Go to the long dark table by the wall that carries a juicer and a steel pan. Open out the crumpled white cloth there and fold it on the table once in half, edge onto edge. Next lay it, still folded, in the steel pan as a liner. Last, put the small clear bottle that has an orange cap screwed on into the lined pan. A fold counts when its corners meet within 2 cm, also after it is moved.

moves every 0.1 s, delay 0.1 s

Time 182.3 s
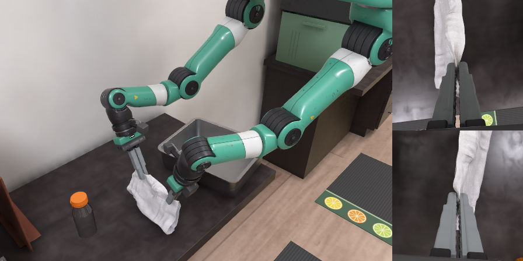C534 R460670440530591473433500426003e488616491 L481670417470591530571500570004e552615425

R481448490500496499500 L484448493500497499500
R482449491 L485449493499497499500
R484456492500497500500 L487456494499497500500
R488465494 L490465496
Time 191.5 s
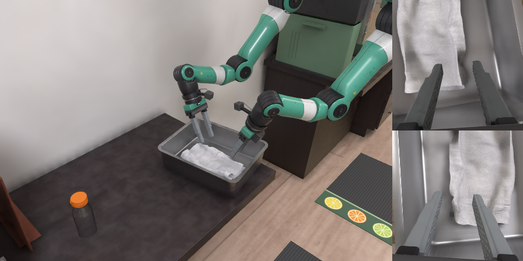C534 R510681503534587465429499430042e541633554 L535680482469592525564500577042e609635486

R503478491489521491500 L509474485503493504500
R504478486490522493500 L513475478504491505500
R506478482492523495500 L517475471505489507500
R507477480494524496500 L520475466505487508500
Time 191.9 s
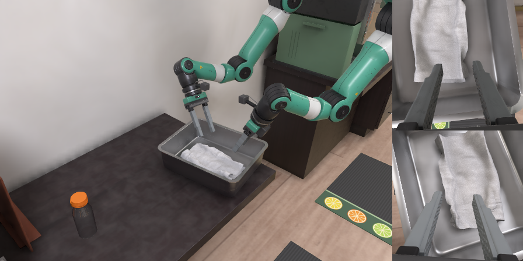C534 R511675501533580450417499445042e543636557 L537672479464590526559500581042e611635485

R508474477497524497500 L523472461506485510500
R509473475499522499500 L524470459507484512500
R509475477501518500500 L523473462507485512500
R507479480502514500500 L519477468505488511500
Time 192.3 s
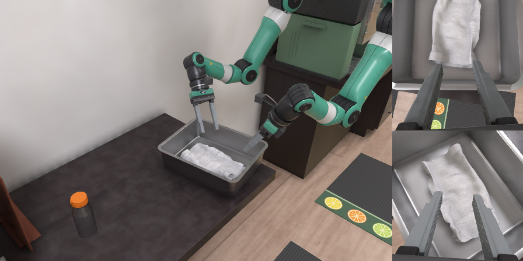C534 R513666493519577439405500470042e550640557 L544663466450583525545500589042e620639480

R505486488501509500500 L512485480503492507500
L506492490
hold
hold
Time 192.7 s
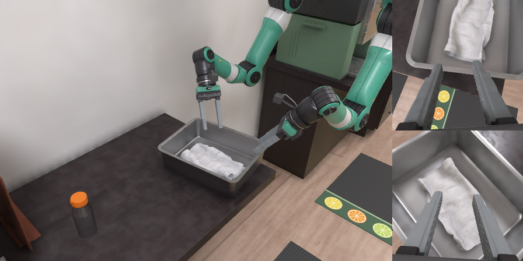C534 R515662489513578438402500480042e551640556 L548658460442578523537500593042e623640478

hold
hold
B503502494
B508505484
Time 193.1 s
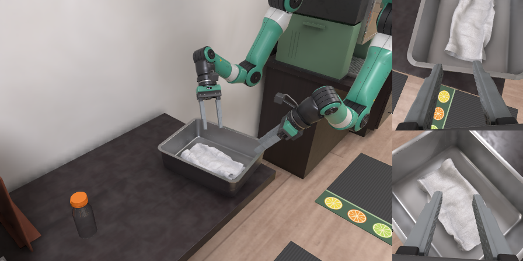C534 R515662489513577438402500480042e551640556 L548658460441578523536500593042e623640478

R499500499 B514509471
B519512460
B524515449
L500500499 B529517440
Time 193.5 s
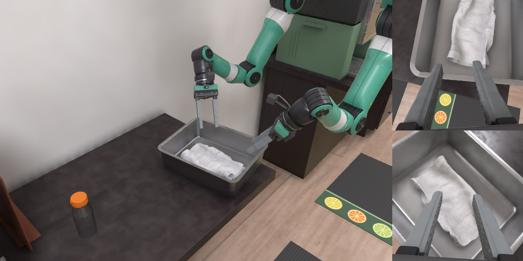C534 R509662492508577437401500488042e551640555 L540658459444578528544500590042e615640470

B534519432
B537521425
B539522420
B540523417
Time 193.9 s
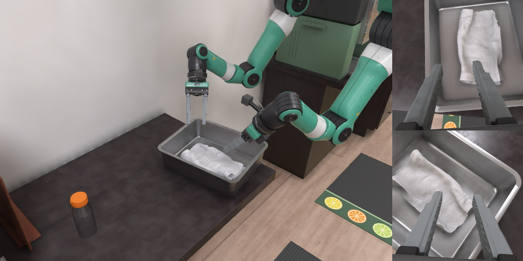C534 R497662498495577437400500508042e551640552 L521658460450578538561500579042e595640455

R500500500501500500500 B541523416
B540523417
B539522419
B537521424
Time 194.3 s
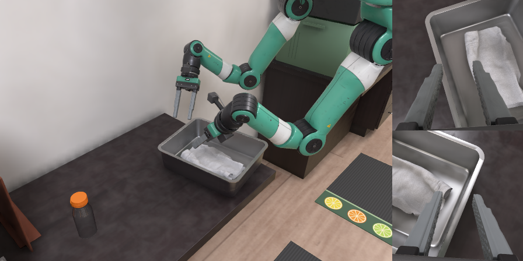C534 R485662509480578440405500531042e549640548 L499658466461578549578500562042e570640445

B534519430
B530517438
B525515446
B520513457
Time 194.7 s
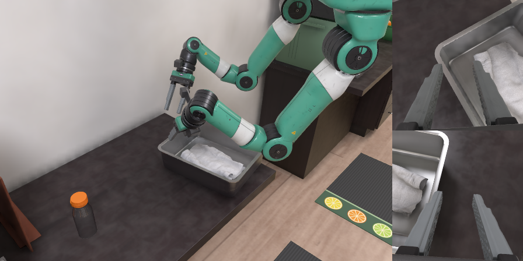C534 R477662520469578445413500549042e548640546 L482658476471578555589500546042e549640441

B515510468
B509506480
hold
hold
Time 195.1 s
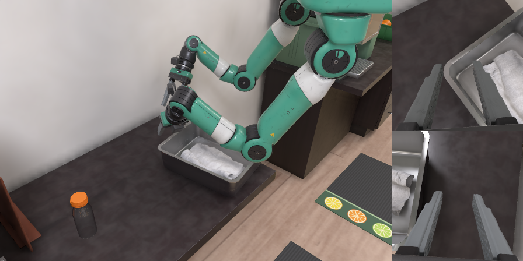C534 R474662525465578448417500556042e547640546 L476658481476578558592500539042e542640440

hold
hold
hold
hold
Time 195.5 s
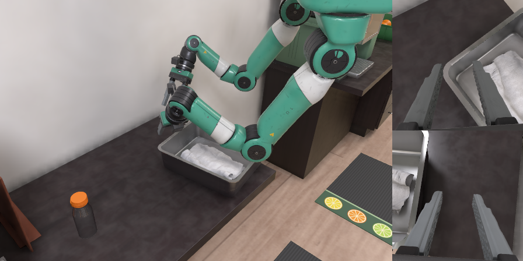C534 R474662525465578448417500556042e547640546 L476658481475578558592500539042e542640440

L499500498500500500504
L493498490500497500500
L485496480500494500512
L473493465499489499500
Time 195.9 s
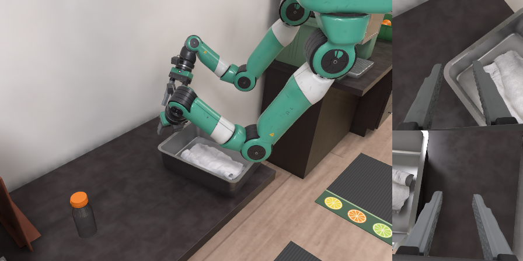C534 R474662525465578448417500556042e547640546 L475658479475578557592500540052e541639439

L464491452499485499507
L457489443497481498500
L454488439496479497508
L453488438494477496500
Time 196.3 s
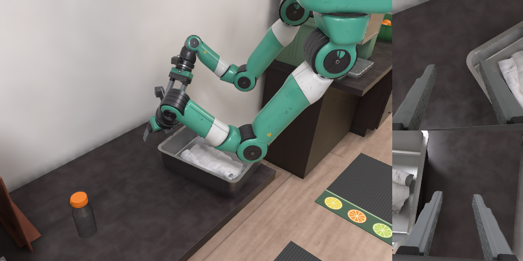C534 R474662525465578448417500556042e547640546 L465655465468579552584499554067e534635434

L453489437495476496504
L453493437496476498500
L454497436499476500500
L454502436501476503500
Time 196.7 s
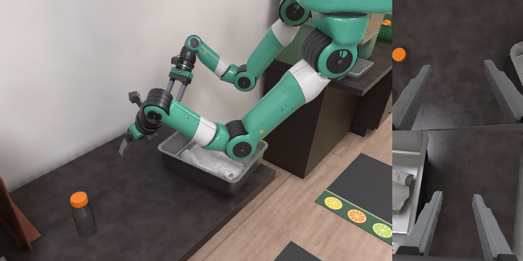C534 R474662525465578448417500556042e547640546 L450652446460583540569499572073e526628429

L454506436502475505505
L454508438503475508500
L454508441504476510500
L455507447504477512500
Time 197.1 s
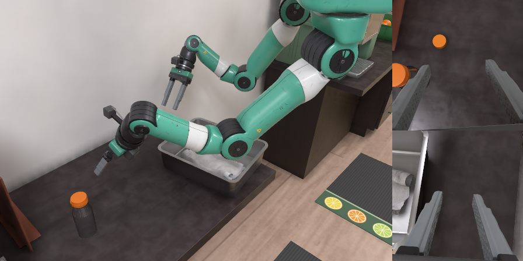C534 R474662525465578448417500556042e547640546 L436654427447579530548499588078e523624422

L457506453504478513500
L464505462503481513500
L471503471503484511500
L482502482
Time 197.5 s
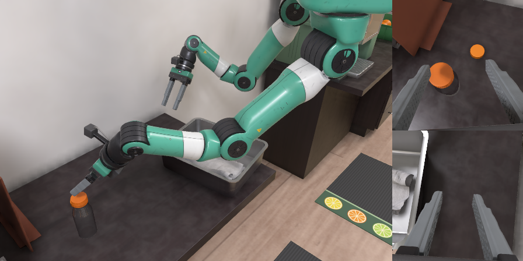C534 R474662525465578448417500556042e547640546 L424655414434572521530500595078e522621419

L490501490
hold
L498500499500499501500
hold
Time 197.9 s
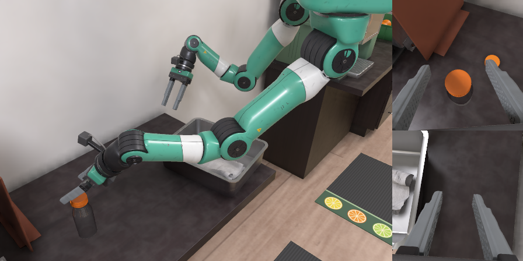C534 R474662525465578448417500556042e547640546 L420656409428567516522500598078e521621418

hold
L499502500500496500500
L497505499500493501500
L496517498500491501500
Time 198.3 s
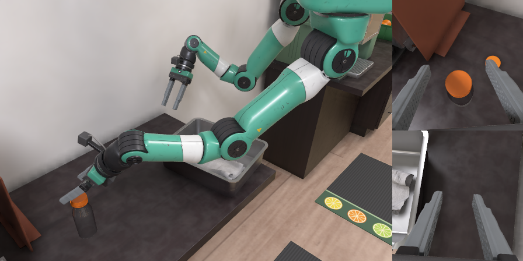C534 R474662525465578448417500556042e547640546 L420656409427567515520500598078e522621419

L496529498499491501500
L497540498
L499544499
L499545499
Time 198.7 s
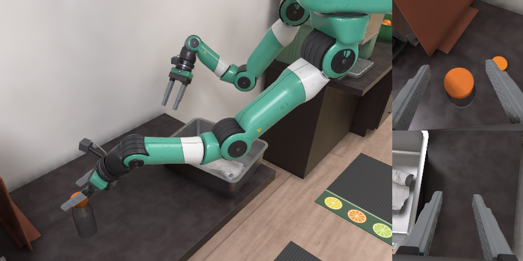C534 R474662525465578448417500556042e547640546 L418665409426567508512500599078e522622421

L500544500
L500539500
L501531500
L501520499
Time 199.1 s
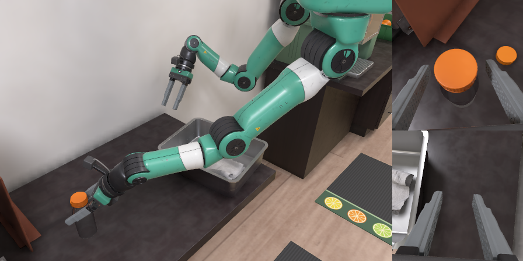C534 R474662525465578448417500556042e547640546 L418676409426567508511501599078e521621421

hold
hold
L500501500500500500497
hold
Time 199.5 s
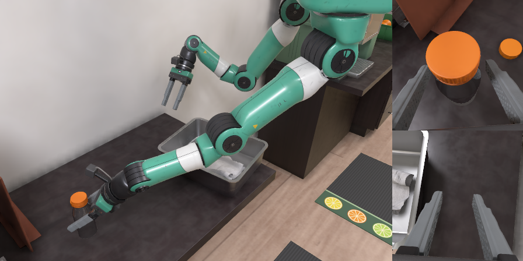C534 R474662525465578448417500556042e547640546 L418681409426567508511501599078e519618420

hold
L500500500500500500497
hold
L500500500500500500497
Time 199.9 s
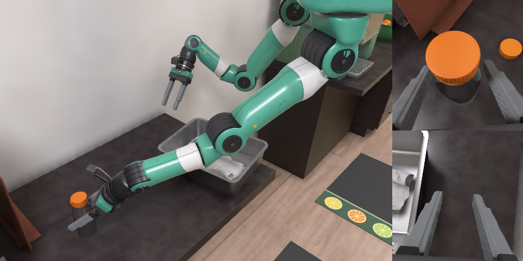C534 R474662525465578448417500556042e547640546 L418681409426566508511501599072e519618420

hold
L500500500500500500497
hold
L500500500500500500497
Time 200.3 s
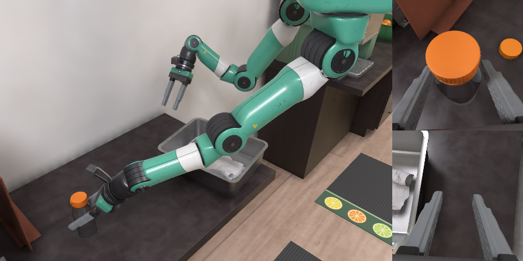C534 R474662525465578448417500556042e547640546 L418681409426566508511501599066e519618420

hold
L500500500500500500497
hold
L500500500500500500497
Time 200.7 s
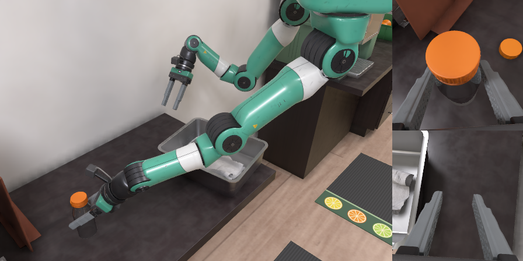C534 R474662525465578448417500556042e547640546 L418681409426566508511501599060e519618420

hold
L500500500500500500497
hold
L500500500500500500497
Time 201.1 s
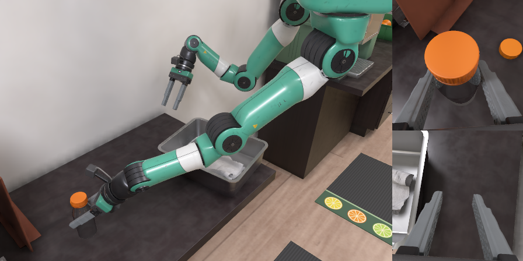C534 R474662525465578448417500556042e547640546 L418681409426566508511501599054e519618420

hold
L500500500500500500497
hold
hold
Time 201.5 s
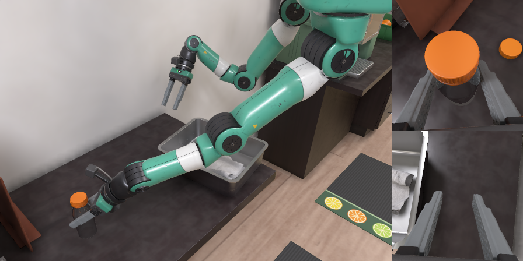C534 R474662525465578448417500556042e547640546 L418681409426566508511501599053e519618420

L501491502500503500500
L505481505500507500497
L514471514500513500500
L527466524500518500500
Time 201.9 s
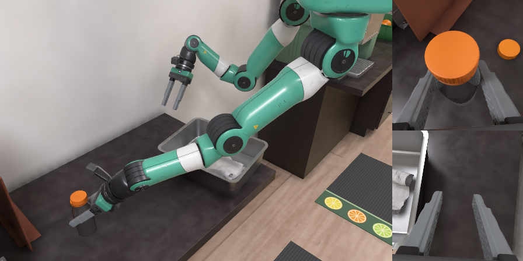C534 R474662525465578448417500556042e547640546 L419678410426566510515501599053e522621420

L540467536500521500500
L550471545500522500500
L556475550500523500500
L559477552500523499500
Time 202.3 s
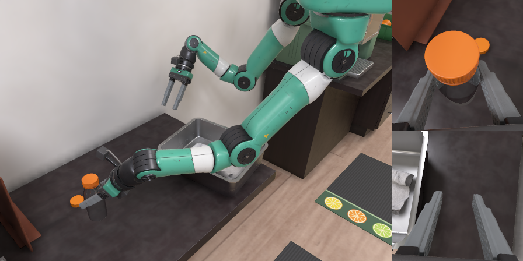C534 R474662525465578448417500556042e547640546 L430669420430567525534501594053e533632423

L560478553501524499500
L560478553501523499500
L560478553501522500500
L560479553501521500500
